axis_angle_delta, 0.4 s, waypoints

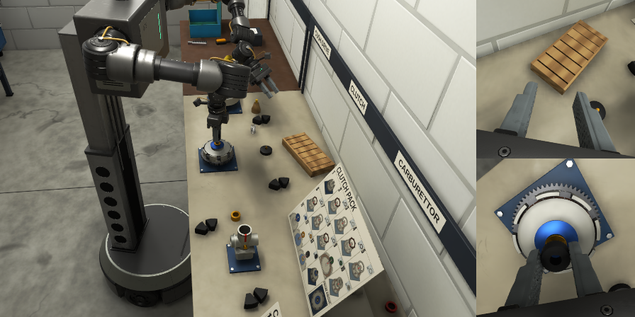R 356 -15 124, 0 0 -100, 8 100 0, 30. L 554 212 209, 68 -35 -64, -45 -89 0, 40. Base. Camera 594 -1262 1105, -9 75 -65, 99 14 3

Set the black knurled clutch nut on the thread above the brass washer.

right position: 0.0 0.0 -0.7; rotation: 0.36 -0.53 -0.77 0.1; gripper: 2.4
left position: 0.0 0.0 0.0
base: 0.0 0.0 0.0
